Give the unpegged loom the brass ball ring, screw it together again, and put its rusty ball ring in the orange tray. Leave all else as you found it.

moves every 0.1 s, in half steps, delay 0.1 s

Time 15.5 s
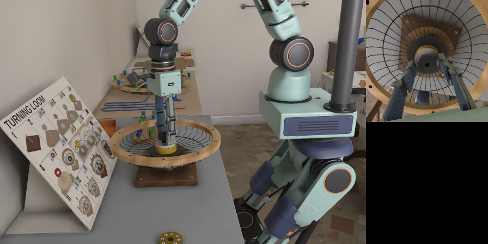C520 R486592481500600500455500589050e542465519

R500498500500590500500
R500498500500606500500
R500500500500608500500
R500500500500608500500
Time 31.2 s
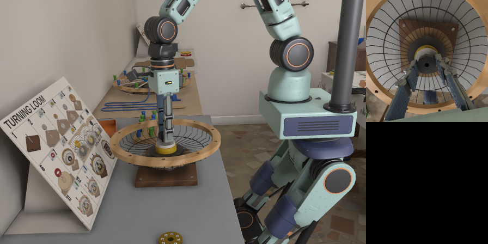C520 R486591481500600500459500591038e542465520

R500502500500496500500
hold
hold
R500502500502502500512
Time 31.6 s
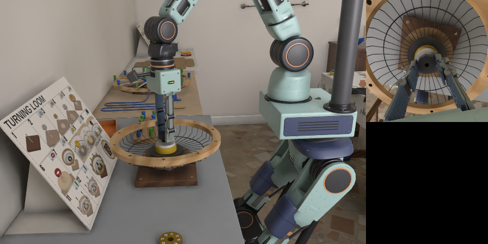C520 R486591481500600500452500588038e542465520

hold
hold
hold
R500500500500502500500
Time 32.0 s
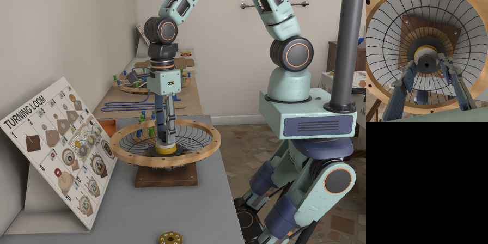C520 R486591481500600501452499588050e542465520

R500500500500524500500
R500500500498552500500
R500500498498578500500
R500500500500600500500
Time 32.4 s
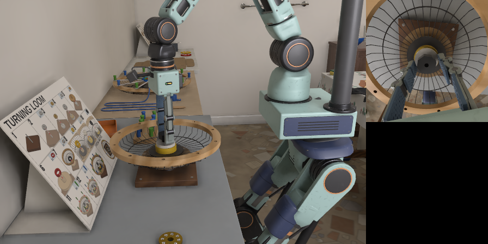C520 R486591481500600500470500595050e542465519

R500500498500608500500
R500500500500610500500e511496474
R500500500500610500500
R500498500500610500500
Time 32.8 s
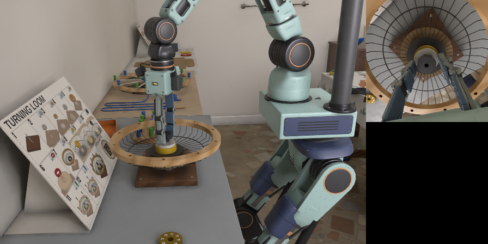C520 R486591481500600500547500588050e544465515

R500500502500608500500
R500500500500608500500
R500500498500610500500
R500500500500610500500
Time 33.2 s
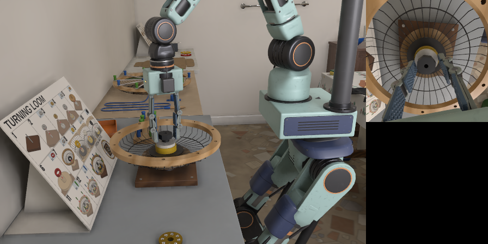C520 R486591481500600500597500525050e546464511

R500500500500610500500
R500500500500610500500
R500500500500610500500
R500500500500612500500e513502476
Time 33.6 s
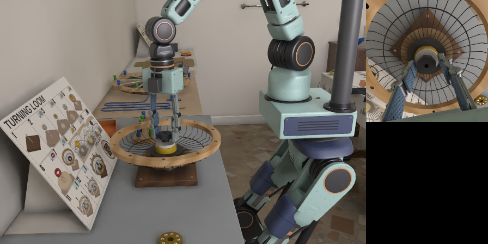C520 R486591481500600500583500445050e548464507

R500500500500608500500
R500500500500610500500
R500500500498612500500
R500500500498610500500
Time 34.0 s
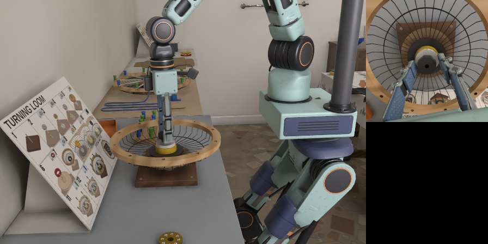C520 R486591481500600500514500401050e550465502

R500500500500612500500
R500500500500610500500
R500500500500610500500e513506470
R500500500500608500500
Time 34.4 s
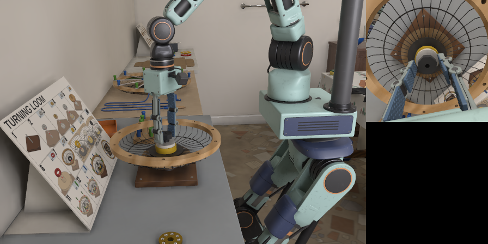C520 R486591481500600500435500424050e552466498

R500500498500612500500
R500500500500610500500
R500500500500612500500
R500500500500610500500
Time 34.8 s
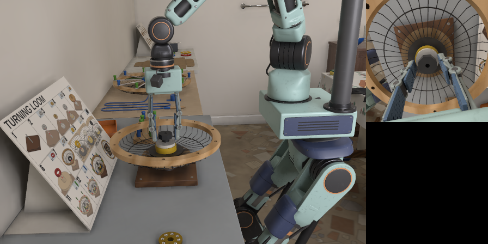C520 R486591481500600500400500497050e555467491

R500500500500608500500
R500500500500608500500
R500500500500596500500e515518462
R500500500500576500500
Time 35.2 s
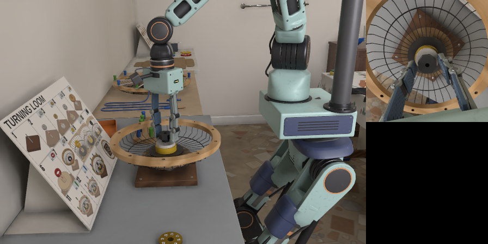C520 R486591481500600500431500572050e558470484

R500502500500548500500
hold
R500500500500502500500
hold
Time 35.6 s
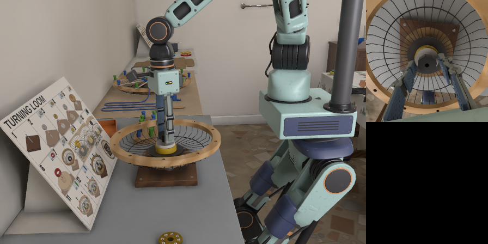C520 R485591481500600500462500593050e559473480

R500500500500500500477
hold
hold
hold
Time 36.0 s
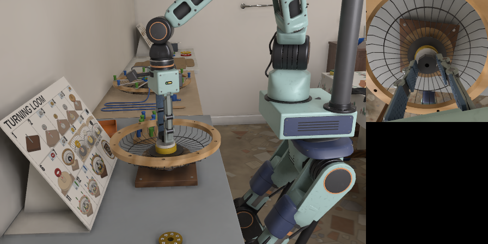C520 R485591481500600500462500593039e559473480

hold
hold
R502500500500498500500
R502500500500476500500
R502500500500448500500
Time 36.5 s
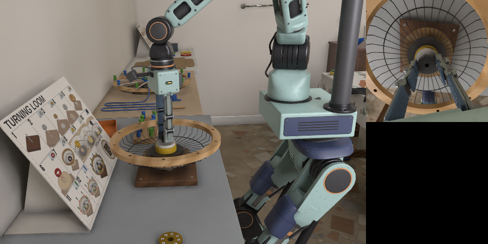C520 R485591481500600500462500592038e559472480

R502500500500420500500
R502500500502400500500
R502500500502388500500
R502500500500388500500
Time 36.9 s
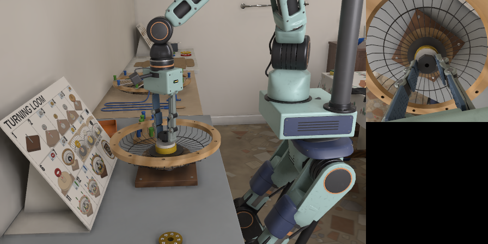C520 R485591481500600500419500558038e557470485

R502500500500390500500
R502500500500388500500
R502500500500388500500
R502500500500388500500
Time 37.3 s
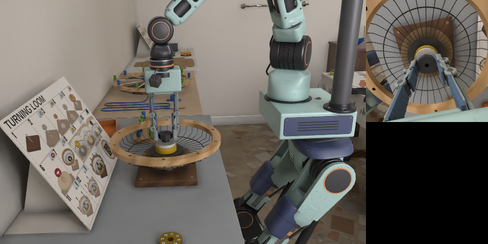C520 R485591481500600500402500479038e554467493

R502500500500388500500
R502500500500388500500
R504500500500388500500e493496518
R504500500500386500500
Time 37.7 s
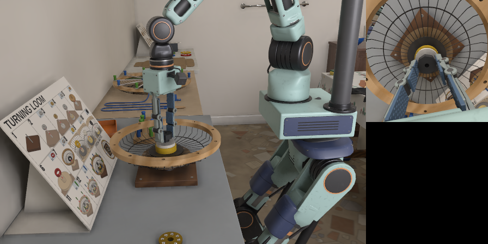C520 R485591481500600500450500414038e552466499

R504502500500388500500
R504502500500388500500
R504502500502390500500
R504502500502388500500
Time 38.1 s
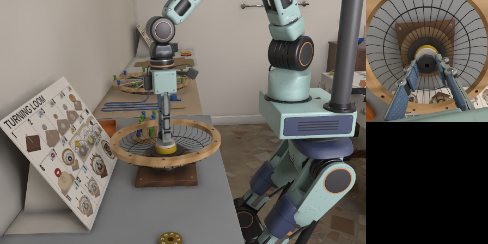C520 R485591481500600499531500405038e550465503

R504502500502386500500
R502502502502388500500
R502502502502386500500
R502502502502388500500
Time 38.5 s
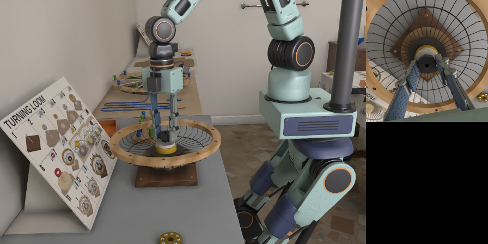C520 R485591481500600499591500459038e548464508

R502502502502388500500
R502502502502386500500e494500512
R502502502502388500500
R502502502502388500500
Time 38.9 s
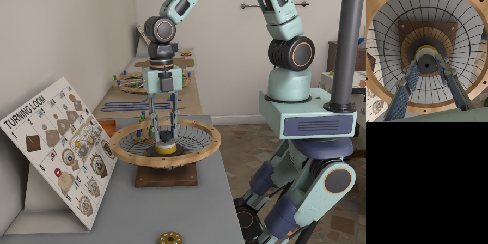C520 R485590481501600500591500541038e546464512

R502500502500388500500
R502500502500390500500
R502498500502390500500
R502496500500390500500
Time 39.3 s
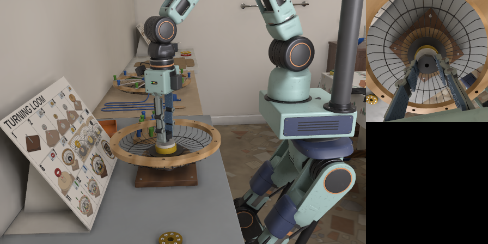C520 R485590481500600500530500595038e544465516

R502494500500406500500
R500494500502424500500
R500498500500452500500
hold
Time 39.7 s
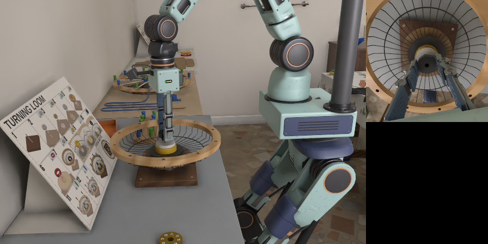C520 R486590481500600501459499591038e543465520

hold
hold
R502482498
R504466496500504500500
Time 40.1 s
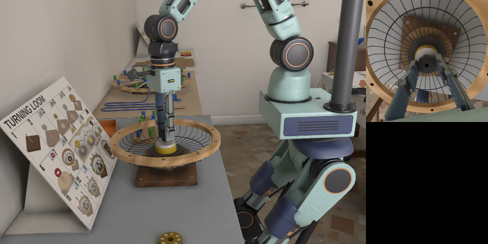C520 R486590481500600500453500588038e543465521

R510464488500514500500
R517474474500528500500
R531488453500548498500
R544498435500566498500
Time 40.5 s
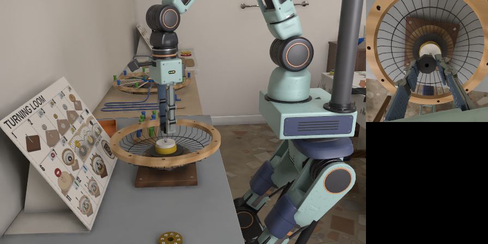C520 R488583478499600500463500593038e547463520

R552504425500580500500
R558506416500588500500
R562506412500592500500
R558508416500590500500
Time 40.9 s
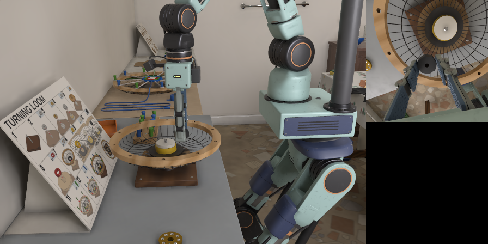C520 R499583462500600500519500598038e550462512

R552516425498580500500
R546528433498570500500
R537548447498558500500
R529568459498544500500e489524448
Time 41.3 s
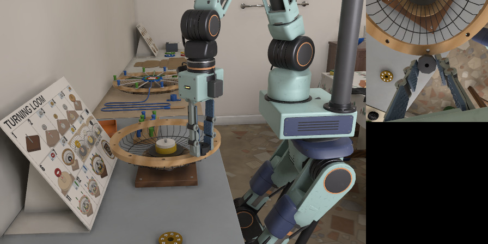C520 R511587446500600501572499569038e552464502

R521584469498534498500e482530442
R515586478498526500500e477534447
R512580484498518500500
R508564492500510502500
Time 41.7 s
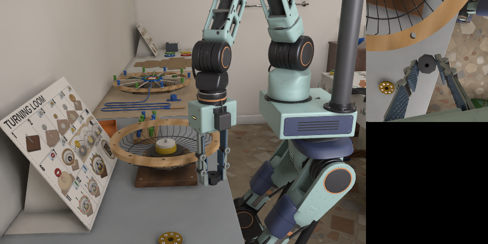C520 R516604438501600500588499547038e547471490

R502546498
R500532500
R498514500
hold
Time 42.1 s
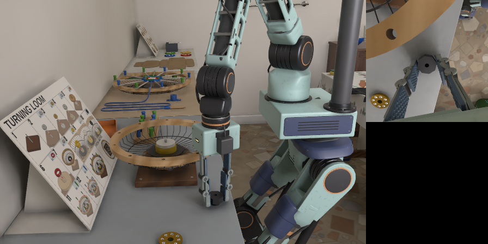C520 R517615437500600501590500543038e544476484

R500502500
hold
R500502500500500500538
hold
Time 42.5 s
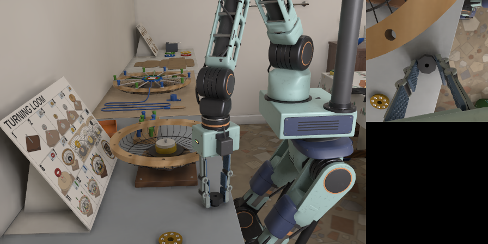C520 R517616437500600500590500543038e544476484

hold
hold
hold
hold
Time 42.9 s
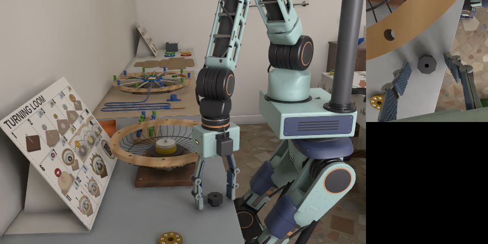C520 R517616437500600501590500543077e544477484

R500496500
R500480500
R500460500
R498434502500502500500
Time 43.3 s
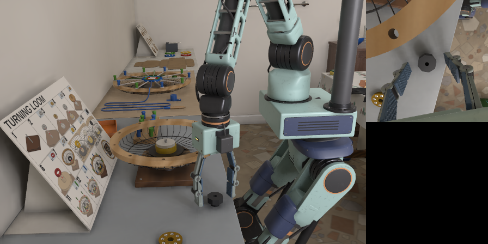C520 R517613437500600500590500543077e545476485

R498412504500506498500
R498410504500506498500
R496418506500508500500
R494438508500510500500
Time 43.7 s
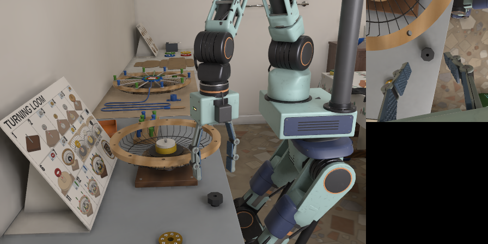C520 R516595438500600500592500539077e551468493

R490454512500516500500
R479474529500532498500
R467486545500554498500
R456494563500574500500
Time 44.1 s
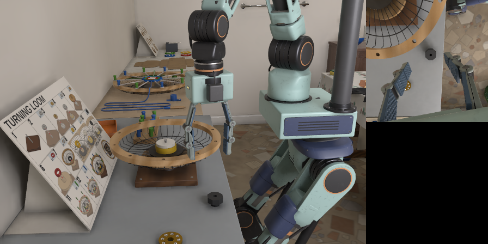C520 R512586443500600500598500520076e555464499

R446498578500590500500
R440500586500598500500
R440500586500600500500
R444500582502596500500
